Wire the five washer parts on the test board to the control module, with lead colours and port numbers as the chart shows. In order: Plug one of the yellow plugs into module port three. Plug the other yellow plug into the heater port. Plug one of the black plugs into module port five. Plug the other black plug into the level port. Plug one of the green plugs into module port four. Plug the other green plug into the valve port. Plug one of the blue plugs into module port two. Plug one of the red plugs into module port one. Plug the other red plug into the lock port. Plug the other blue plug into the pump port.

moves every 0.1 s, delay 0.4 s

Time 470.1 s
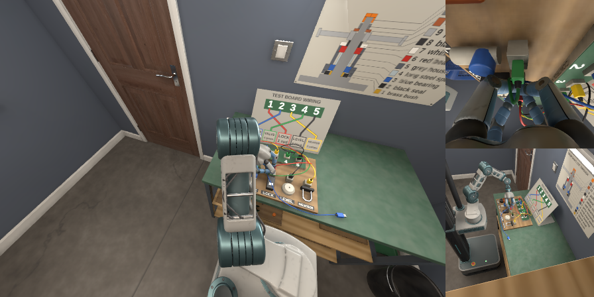C552 R558657343559578478576456547011t500488653i505500651m500518656r481500656e508562309 E520552

R500504500
R501505500
R501505500
R501506500
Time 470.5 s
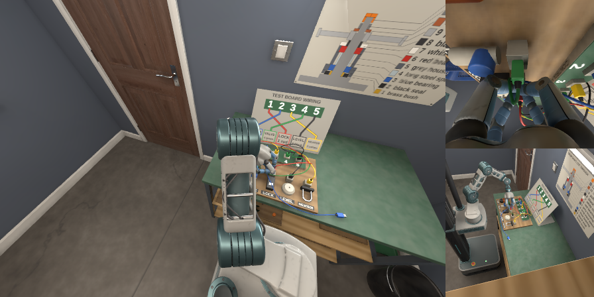C552 R558658343559578479576455547011t500488653i505500651m500518656r481500656e508562308 E520552

hold
hold
hold
R501504500t500509494i486500490m500474484r526500484
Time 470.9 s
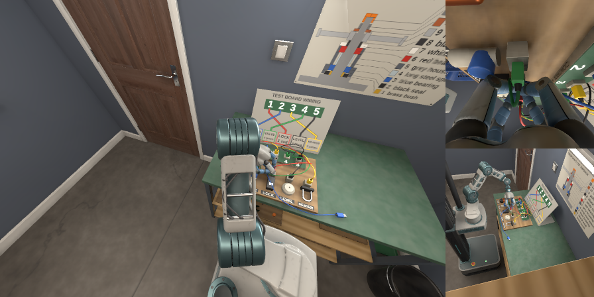C552 R558658343559578479576455547011t500488653i505500651m500518656r481500656e508562309 E520552

R501503500t500500499i500500499m500487493r514500493
Rt500489503i516500505m500502500r498500500
R502501500500500502500t500486505i521500507m500508502r493500502
R504497499503499509500t500485505m500508502r492500502
R506492497506499517500t500486504i514500504m500508502r493500501
R507488496507499521500t500490502i510500502m500503500
